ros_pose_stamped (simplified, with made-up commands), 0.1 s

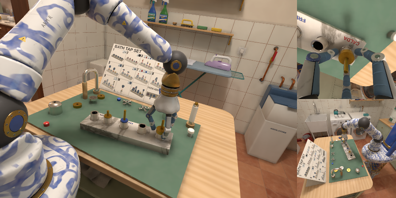R 443 -210 77, 0 0 -100, 6 -100 0, 47, tips 0 -31 146, 27 16 146, -27 16 146. Base. Camera -48 -334 440, 84 33 -44, 42 -90 13
pose: {position: {x: 0.4432, y: -0.2095, z: 0.0767}, orientation: {x: 1.000, y: 0.029, z: -0.001, w: 0.002}}
gripper: {position: 0.0468}
thumb: {thumb_x: 0.0000, thumb_y: -0.0315, thumb_z: 0.1465}
index: {index_x: 0.0272, index_y: 0.0160, index_z: 0.1462}
middle: {middle_x: -0.0267, middle_y: 0.0160, middle_z: 0.1464}
base: {forward: 0.0000, left: 0.0000, turn_left: 0.000}

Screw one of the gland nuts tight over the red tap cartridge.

pose: {position: {x: 0.4434, y: -0.2095, z: 0.0769}, orientation: {x: 0.963, y: 0.271, z: -0.001, w: 0.002}}
thumb: {thumb_x: 0.0000, thumb_y: -0.0307, thumb_z: 0.1464}
index: {index_x: 0.0273, index_y: 0.0160, index_z: 0.1461}
middle: {middle_x: -0.0268, middle_y: 0.0161, middle_z: 0.1464}
